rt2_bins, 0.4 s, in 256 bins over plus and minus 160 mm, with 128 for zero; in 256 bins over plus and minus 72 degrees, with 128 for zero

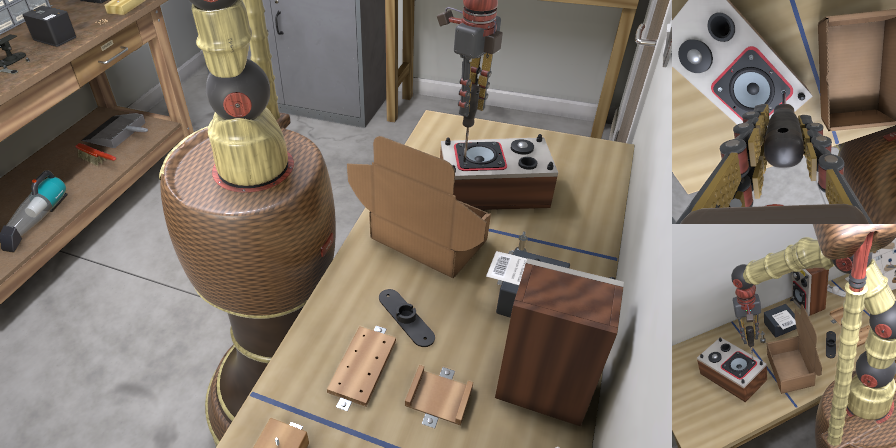R 451 242 272, -1 -1 -100, -31 -95 1, 29. Base. Camera 692 -876 935, -35 66 -66, 91 41 -7

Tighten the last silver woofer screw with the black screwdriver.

0 128 127 128 129 129 219 215 128 128 128
